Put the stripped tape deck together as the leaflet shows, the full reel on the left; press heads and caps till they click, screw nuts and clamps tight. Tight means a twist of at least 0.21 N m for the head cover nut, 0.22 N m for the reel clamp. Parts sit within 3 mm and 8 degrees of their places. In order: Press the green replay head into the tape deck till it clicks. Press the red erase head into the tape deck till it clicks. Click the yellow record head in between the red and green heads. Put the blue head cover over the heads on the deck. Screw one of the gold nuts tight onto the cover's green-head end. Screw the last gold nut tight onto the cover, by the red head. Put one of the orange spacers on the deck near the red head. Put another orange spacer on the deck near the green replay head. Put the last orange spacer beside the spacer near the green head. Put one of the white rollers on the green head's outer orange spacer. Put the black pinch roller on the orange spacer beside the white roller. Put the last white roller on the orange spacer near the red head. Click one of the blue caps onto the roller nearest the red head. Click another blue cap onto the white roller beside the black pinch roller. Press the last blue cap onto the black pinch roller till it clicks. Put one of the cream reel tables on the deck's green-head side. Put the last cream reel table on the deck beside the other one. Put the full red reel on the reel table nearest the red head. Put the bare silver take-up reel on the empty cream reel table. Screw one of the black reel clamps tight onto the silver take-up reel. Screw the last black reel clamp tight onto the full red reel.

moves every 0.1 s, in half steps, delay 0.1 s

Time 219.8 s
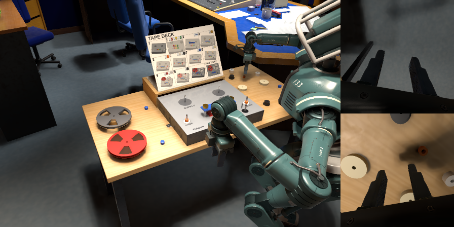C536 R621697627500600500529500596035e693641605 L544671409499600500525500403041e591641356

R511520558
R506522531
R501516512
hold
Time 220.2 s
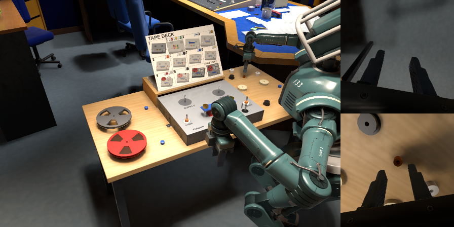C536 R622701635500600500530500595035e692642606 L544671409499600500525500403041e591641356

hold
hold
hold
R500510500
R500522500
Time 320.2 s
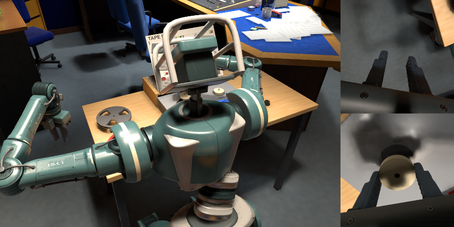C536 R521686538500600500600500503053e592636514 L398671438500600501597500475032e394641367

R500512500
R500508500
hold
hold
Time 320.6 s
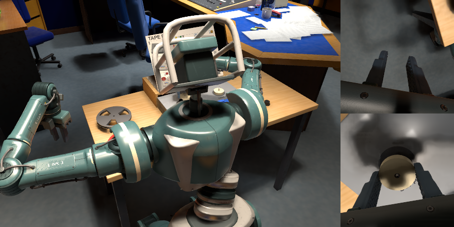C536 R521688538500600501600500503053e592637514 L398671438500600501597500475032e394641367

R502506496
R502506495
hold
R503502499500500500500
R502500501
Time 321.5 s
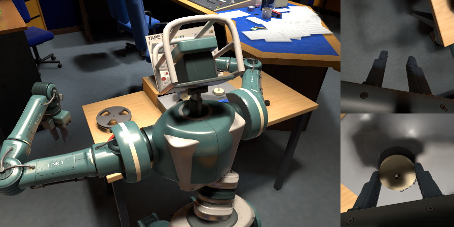C536 R521689538500600500600500503053e592637514 L398671438500600501597500475032e394641367

R496500500
R496500498
R497500497
R500498496
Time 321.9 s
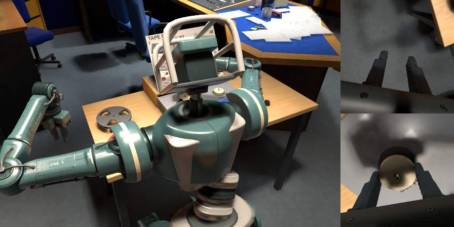C536 R521689538501600501600499502053e592637514 L398671438500600501597500475032e394641367

R502498496
R501498498
R500500500
R499500502
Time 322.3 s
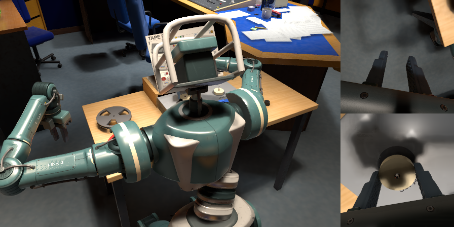C536 R521689538500600501600500502053e592637514 L398671438500600501597500475032e394641367

hold
hold
hold
R500512500
R500524500
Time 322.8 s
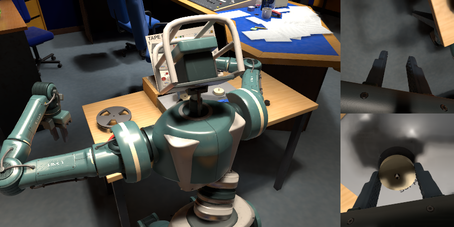C536 R521690538500600501600500503053e592637514 L398671438500600501597500475032e394641367

R500528500
R500522500
R500512500
hold
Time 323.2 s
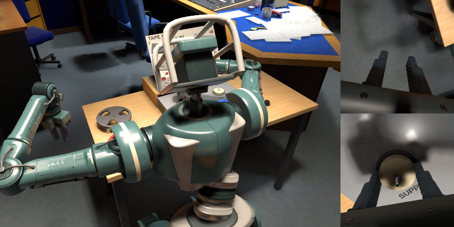C536 R521694538500600501600500503053e592639514 L398671438500600501597500475032e394641367

R500502500
hold
R500502500500500500515
hold
hold
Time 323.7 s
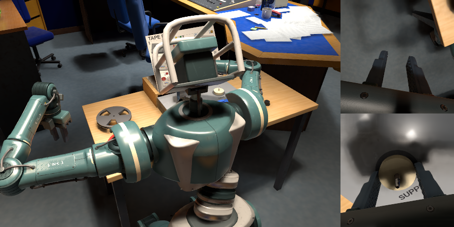C536 R521694538500600500600500503065e592640514 L398671438500600501597500475032e394641367

hold
hold
hold
L509504504505494489500
L520508509508488477500
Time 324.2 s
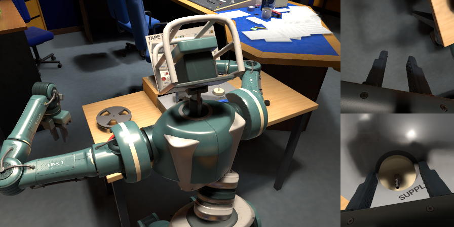C536 R521694538500600501600500503068e592640514 L399671439503600502597498477032e395641367

L530512511512480464500
L537514516516476455500
L540516518519474452500
L540514518518472451500
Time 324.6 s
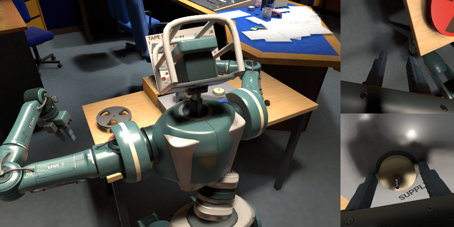C536 R521694538500600501600500503068e592640514 L406674442531594515595470491032e397640361

L540512518517474448500
L540512518515476447500
L540510518513478447500
L538508517511478446500
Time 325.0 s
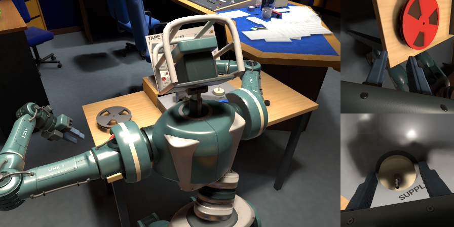C536 R521694538500600501600500503068e592640514 L415677445559574532578437502032e399639355

L536508518511480446500
L534508517511480446500
L534508517510484443500
L535506515510488443500
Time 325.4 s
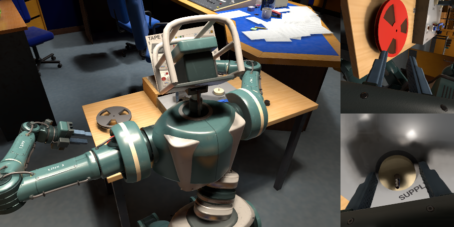C536 R521694538500600501600500503068e592640514 L422679449577543546546411505032e400639354

L535506515510490443500
L533506515509490445500
L525504513508490453500
L516502509505492465500
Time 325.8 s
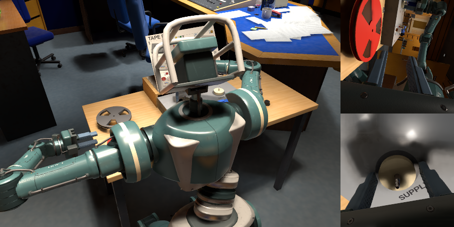C536 R521694538500600501600500503068e592640514 L429680452584508554509400501032e398642358

L509502504502496481500
L504500502
hold
hold
L501518498
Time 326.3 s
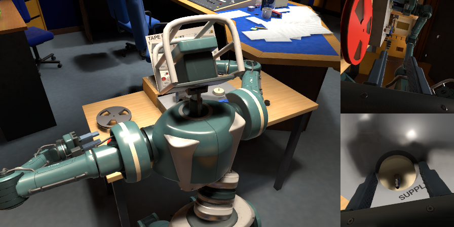C536 R521694538500600501600500503068e592640514 L430680453583500556500400501032e398643359

L498540499
L496568498
L496584498
L502584501
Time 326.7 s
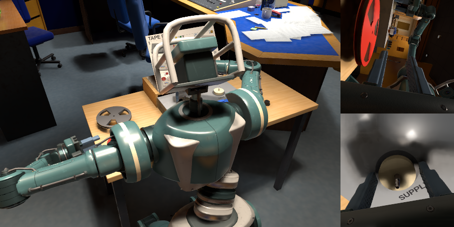C536 R521694538500600501600500503068e592640514 L429693452583500555500400501032e396648364

L511570509e490532542
L529544519
L542520528
L544506528
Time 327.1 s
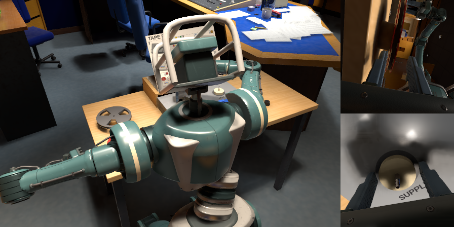C536 R521694538500600501600500503068e592640514 L433703455583500555500400500032e395653370

L535502524
L520500513
hold
hold
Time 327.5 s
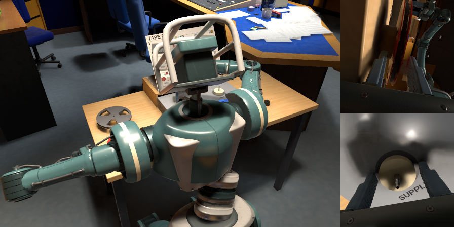C536 R521694538500600501600500503068e592640514 L440703459583500555500400500032e394654372

hold
L500500500500500500468
hold
hold
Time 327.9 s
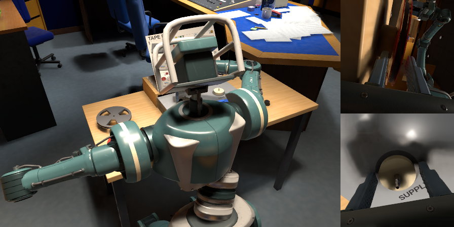C536 R521694538500600501600500503068e592640514 L439703459583501556500400501019e394654372

hold
hold
hold
hold
hold
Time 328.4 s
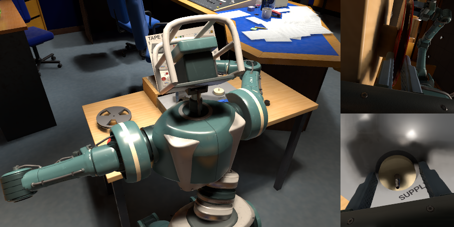C536 R521694538500600501600500503068e592640514 L439703459583501555501400501013e394654372

R500486500 L500482500
R500470500 L502466501
R498448504500494500500 L508452506
R497432507500488500500 L517446516
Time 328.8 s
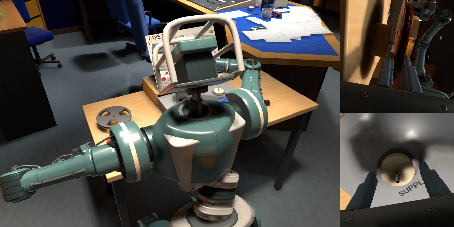C536 R521688538500600501600500504068e592637514 L440698460583501556501400501013e395652370

R494418513500480500500 L533446534
R493412516500472500500 L552450551
R492410518500468500500 L562452563
R492410518500468500500 L565452566e491510549
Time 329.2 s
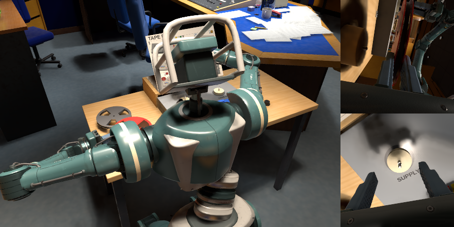C536 R519670542500600501597500522068e588630514 L450687470583501556501400501013e394652373

R491416516500472500500e473452497 L566454569e491510564
R492426514500476500500e475448493 L569458570502500496500
R495444511500480500500e482456492 L571470571
R497464507500486500500e488468492 L572480574
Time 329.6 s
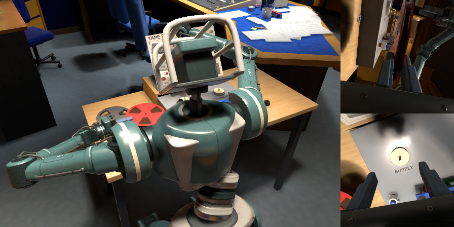C536 R518655545500600501592500540068e583620513 L464679484583500556500400501013e392655388

R499484506e493484497 L573490576
R499494502e496496500 L572494578
Re500498500 L573498576
L573500576
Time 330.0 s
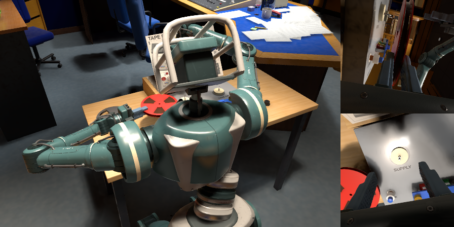C536 R518652545500600501591500543068e582618512 L479677500583500556500400500013e396660408

L573500576
L574498579
L574498579
L573500576
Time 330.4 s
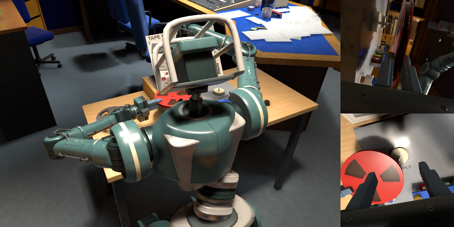C536 R518652545500600501591499542068e582618512 L495677517583500555500400500013e405664427

L564500568
L554502557
L536510538
L520518520
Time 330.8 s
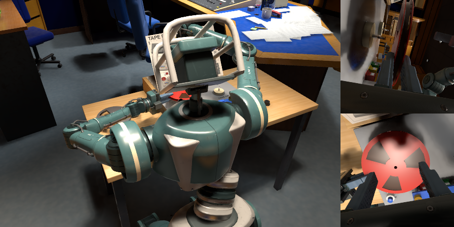C536 R518652545500600501591500542068e582618512 L506678528583500555500400500013e415666440

L506514507
hold
R500500500
L500500500
L500502500
L498508499
